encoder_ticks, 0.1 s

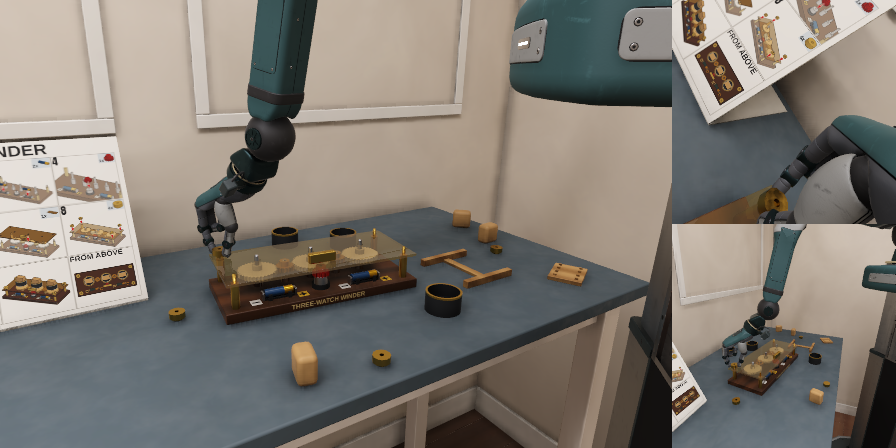R joints 22 71 96 -27 -3, 593 -198 84, 3 -4 -100, 94 -33 4, 8, tips 14 30 124, 16 62 125, 6 44 65. Torso joints 907. Base. Camera 197 525 385, 23 -92 -31, -97 -25 1
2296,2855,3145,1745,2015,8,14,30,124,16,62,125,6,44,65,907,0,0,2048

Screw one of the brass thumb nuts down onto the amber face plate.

2302,2855,3150,1740,2103,0,19,63,109,22,28,108,6,44,64,907,0,0,2048
